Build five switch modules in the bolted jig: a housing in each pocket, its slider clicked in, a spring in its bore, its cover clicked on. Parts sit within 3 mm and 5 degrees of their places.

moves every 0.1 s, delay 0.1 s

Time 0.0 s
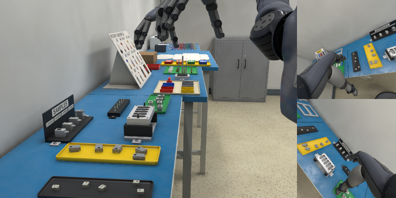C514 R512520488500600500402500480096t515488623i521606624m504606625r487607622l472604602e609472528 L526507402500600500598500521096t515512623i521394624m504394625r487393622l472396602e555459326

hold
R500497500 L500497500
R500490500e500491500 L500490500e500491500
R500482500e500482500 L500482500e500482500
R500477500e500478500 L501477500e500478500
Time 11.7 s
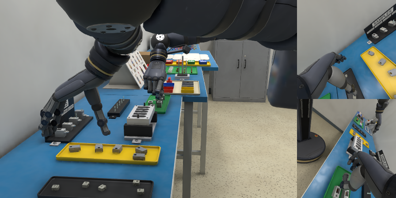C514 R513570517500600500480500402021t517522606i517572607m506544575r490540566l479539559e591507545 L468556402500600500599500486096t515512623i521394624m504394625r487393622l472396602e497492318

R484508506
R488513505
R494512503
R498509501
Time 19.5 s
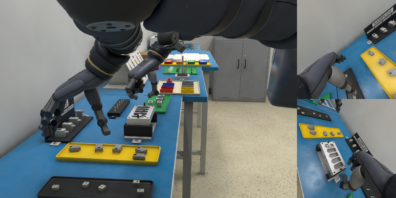C514 R500564492501600499415500447021t517522607i517572607m506543574r490540566l478540559e589499545 L467556402500600500599500486096t515512623i521394624m504394625r487393622l472396602e497492318

R506501543501475500500l500499501e513524503
R507505548501471500500e504530499
R508509554501467500500
R508514550500465500500
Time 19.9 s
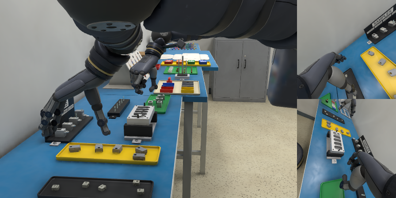C514 R503565513501600500443501418021t517522607i517572607m506543574r490540566l478539560e591510545 L468556402500600500599500486096t515512623i521394624m504394625r487393622l472396602e497492318

R506516542500465500500
R504518531500470500500
R503518521501477500500
R502516512502487500500
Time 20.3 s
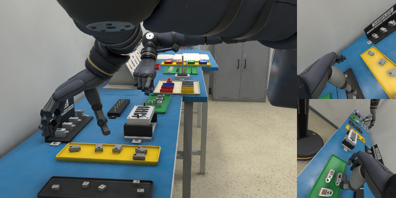C514 R506572530500600499486499401021t517522607i517572607m506543574r490540566l478539560e580514540 L467556402500600500599500486096t515512623i521394624m504394625r487393622l472396602e497492318

R501513506
R500507502
hold
hold
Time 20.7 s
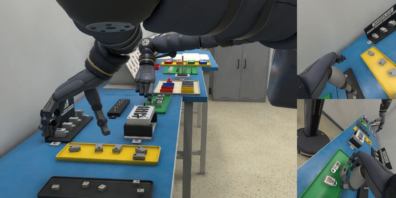C514 R506576532500600500493500400021t517522607i517572607m506543574r490540566l478539560e578516539 L467556402500600500599500486096t515512623i521394624m504394625r487393622l472396602e497492318

R500500500
hold
R501503500
R501506499t500504499i500496500
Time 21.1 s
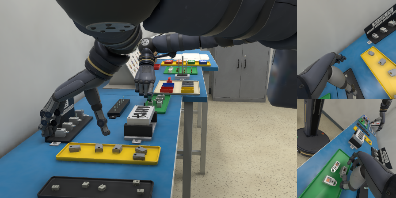C514 R506577532500600500493500400021t517522607i517572607m506543574r490540566l478539560e578516539 L467556402500600500599500486096t515512623i521394624m504394625r487393622l472396602e497492318

R500506499t500505499i500495500
R499504500
R500502500t500503500i500495500
Ri500495500
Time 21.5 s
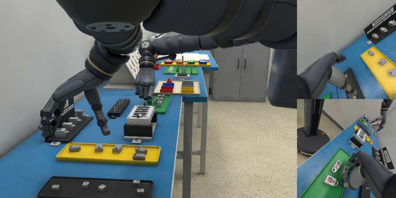C514 R506579532500600500493500400014t517527606i517567608m506543574r490540566l478539560e578517538 L467556402500600500599500486096t515512623i521394624m504394625r487393622l472396602e497492318

hold
Rt500498500i500499500
Rt500502499i500498499m500500499r500500499l501500499
Rt500505497i501495497m500500497r500500497l501500497
Rt501508497i502492496
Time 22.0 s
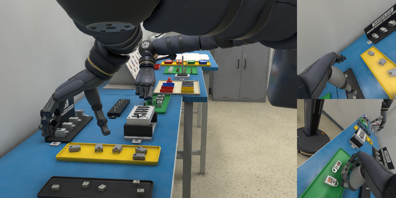C514 R506579532500600501493501400013t517526606i518565608m506543574r490540566l479539559e578517539 L467556402500600500599500486096t515512623i521394624m504394625r487393622l472396602e497492318

R500497500m500500497r500500497
R500492500i501490496m500500497r500500497l501501497
R500487500m500500497e501490503
R500484499500501501500m500500497r500500497
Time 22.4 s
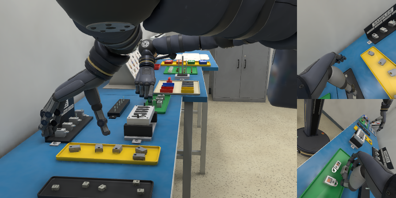C514 R506577532500600501493501400012t518527607i517565608m506543570r490540562l479539556e578515539 L467556402500600500599500486096t515512623i521394624m504394625r487393622l472396602e497492318

R500478494500509501500m500500497r500500497l500500498
R499473487500518502500
R497472474501526503500m500500497r500501497l500500498
R495473461501532504500
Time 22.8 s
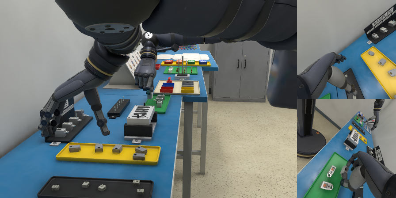C514 R506567528498600502475501403012t518527607i517565608m506543566r490540559l479540553e588510544 L467556402500600500599500486096t515512623i521394624m504394625r487393622l472396602e497492318

R495478452501533504500
R494485449502531503500t499508497i502491496m500501498r499501499l500501499e514485505
R493491449502529503500e500484501
R494496451501527502500e492486499
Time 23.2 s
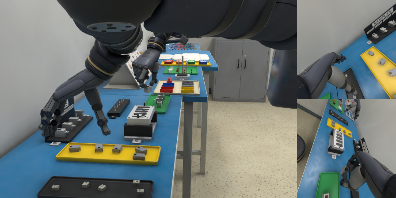C514 R503558508495600507433502426012t518527607i518565608m506544564r490541557l479540552e595504546 L468556402500600500599500486096t515512623i521394624m504394625r487393622l472396602e497491318

R495499453501525502500m500501499r500501499l500501499e484496496
R494500454502526502500e474512491
R493500452502528501500e464526485
R492500452503530501500e453525477
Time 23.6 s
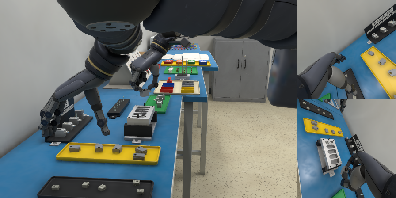C514 R501558487496599512410502457013t517527607i518565608m506545563r490542556l478541551e583508542 L467556402500600500599500486096t515512623i521394624m504394625r487393622l472396602e497492318

R492500454504533501500
R493500459504534502500
R495505467503529501500
R496510478502520500500
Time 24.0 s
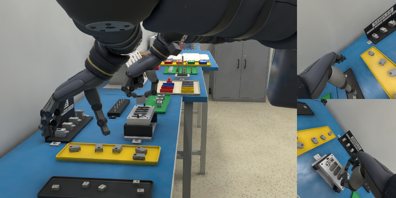C514 R498558468501598518400501503013t517527607i518565608m506545563r490542556l478542551e561514528 L467556402500600500599500486096t515512623i521394624m504394625r487393622l472396602e497492318

R499512490501510500500
R500510498501503500500
R500505500
hold
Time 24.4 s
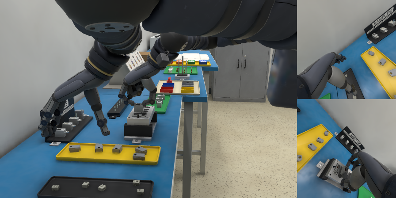C514 R497563464504598519401501517013t517527607i518565608m506545563r490542556l478541551e557517523 L467556402500600500599500486096t515512623i521394624m504394625r487393622l472396602e497492318

hold
R500501500
R500502501500501499500
R500503501500502498500
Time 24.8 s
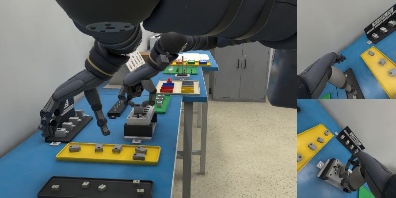C514 R497563464504598519401501517013t517527607i518565608m506545563r490542556l478542551e557517523 L467556402500600500599500486096t515512623i521394624m504394625r487393622l472396602e497492318

R500503499
R500504498499501500500
R499504500497500500500
R499504502494500501500
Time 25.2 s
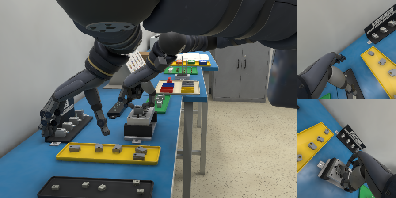C514 R497565464506598518402502519013t517527607i518565608m506545563r490542556l478541551e557518523 L467556402500600500599500486096t515512623i521394624m504394625r487393622l472396602e497492318

R500504503491500502500
R501505504489500502500e516505513
R500505503490500501500
R500505502493500501500
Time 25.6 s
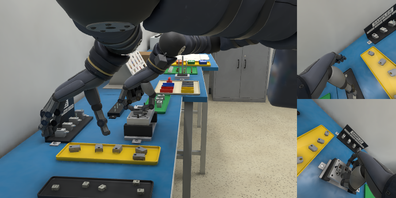C514 R497567464504600504402503518013t517527607i518565608m506545563r490542556l478541551e563520527 L467556402500600500599500486096t515512623i521394624m504394625r487393622l472396602e497492318

R500505501495500501500
R500504501t501508496r500501500
hold
hold
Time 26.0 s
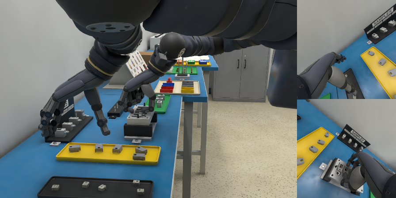C514 R497569465503600498402503518013t517527607i518565608m506545563r490543556l478542551e565522529 L467556402500600500599500486096t515512623i521394624m504394625r487393622l472396602e497492318

Rt501506497i501493498
Rt500502499i500497499
Rt500499500i500501500
R500500500t499498500i500502500
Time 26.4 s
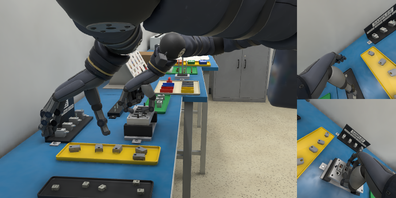C514 R497568465503600498402503518013t518527607i518565608m506545563r490543556l478541551e565522529 L467556402500600500599500486096t515512623i521394624m504394625r487393622l472396602e497492318

R500497500t499496500i500504500
R500493500t499494500i499507500m500499502r500499502l500499501
R500487500t500496500m500499506r500498503l500499503
R501484502500499500500t500498499r500498507l501498506
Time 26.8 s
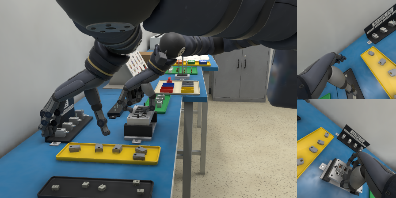C514 R497567465503600498402503518020t517522607i518570608m506544564r490542557l478541551e565521529 L467556402500600500599500486096t515512623i521394624m504394625r487393622l472396602e497492318

R503490512500491500500m500500506r500500505
R507499525500482500500m500500506r500499503l500499503
R511502538500474500500r500500502l500500502
R514501547500469500500m500500504r500500502l500500502
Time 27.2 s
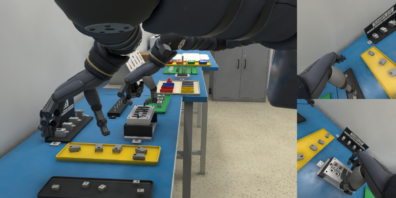C514 R499564472503600499400503499022t517521606i517572608m506544572r490541563l478539557e576518537 L467556402500600500599500486096t515512623i521394624m504394625r487393622l472396602e497492318

R514500549500469501500r500500502e548479525
R513499548500471501500r500500502l500500502
R512499548500472501500
R513501548499471501500r500499501
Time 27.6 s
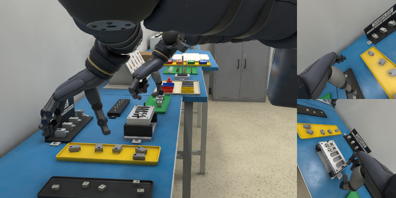C514 R505563493502600501410503456022t517521606i517572608m506544574r490541565l478539559e595511546 L468556402500600500599500486096t515512623i521394624m504394625r487393622l472396602e497492318

R514503548499470501500l501500500
R514506550500469500500
R514510549500467500500
R512513543500466501500
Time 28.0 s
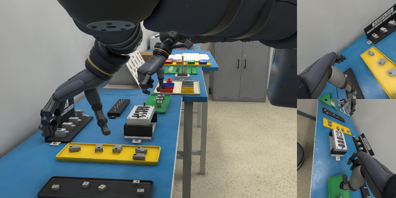C514 R510565515501600501439501421022t517521606i517572608m506544574r490540566l479539559e599513547 L468556402500600500599500486096t515512623i521394624m504394625r487393622l472396602e497492318

R510516536500467501500
R507518527500471500500
R505518518500478500500e480504494
R503515510501488500500
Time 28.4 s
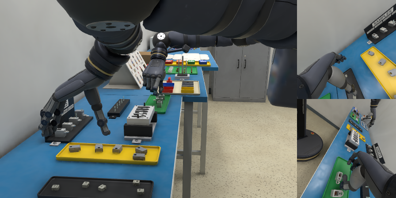C514 R514573530500600499479499402022t517521606i517572608m506544574r490540566l479539559e592516544 L467556402500600500599500486096t515512623i521394624m504394625r487393622l472396602e497492318

R501510505
R501506501
R500502500
hold
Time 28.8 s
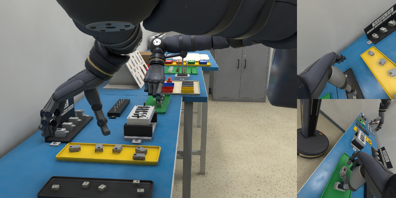C514 R515576532500600500486500401022t517521606i517572608m506544574r490540566l479539559e591517543 L467556402500600500599500486096t515512623i521394624m504394625r487393622l472396602e497492318

hold
R500503499
R500506498t500504500i500495499
R500506499t500505500
